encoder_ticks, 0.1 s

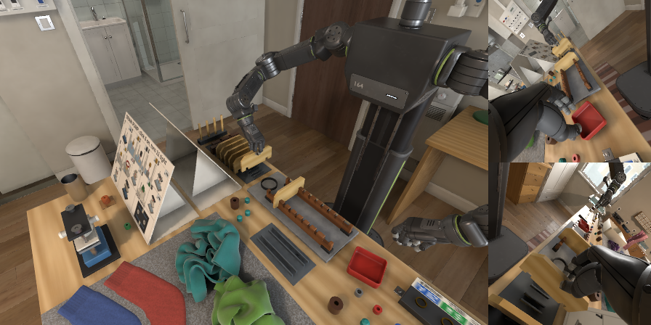R joints 31 60 -48 100 97 -67 -68, 400 -241 124, 0 0 -100, -1 100 0, 3, tips 13 30 104, 20 46 105, 5 45 105, -8 34 53, -18 33 48. L joints 94 81 -122 105 124 -47 -77, 375 328 161, 1 1 -100, -21 98 0, 24, tips 13 -21 104, 20 -58 106, 5 -57 105, -8 -34 55, -18 -32 50. Torso joints 817. Base. Camera 907 366 734, -45 -62 -65, -80 60 -2
2406,2730,1505,3187,3154,1282,1277,3,13,30,104,20,46,105,5,45,105,-8,34,53,-18,33,48,3117,2969,661,3241,3456,1514,1175,24,13,-21,104,20,-58,106,5,-57,105,-8,-34,55,-18,-32,50,817,0,0,2048

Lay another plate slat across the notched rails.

2451,2669,1483,3250,3093,1275,1413,0,14,47,98,18,38,102,4,37,101,-8,34,51,-17,33,46,3117,2969,662,3241,3457,1514,1174,24,13,-21,104,20,-58,106,5,-57,105,-8,-34,55,-17,-32,50,817,0,0,2048
